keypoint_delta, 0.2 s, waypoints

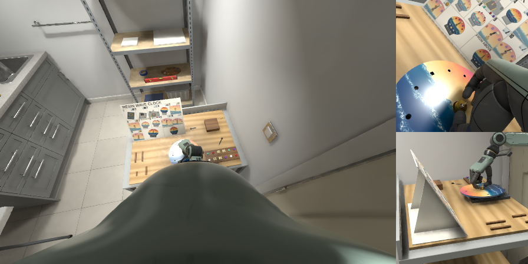R -95 907 391, 1 100 1, -52 0 85, 15, tips 22 32 128, 23 81 130, 8 53 89, -13 48 80. Base. Camera 968, 0 85 53, 100 0 0

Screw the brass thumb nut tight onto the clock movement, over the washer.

R499501501511499512487500488t501500500i500500500m500500500r500500499 B500500500
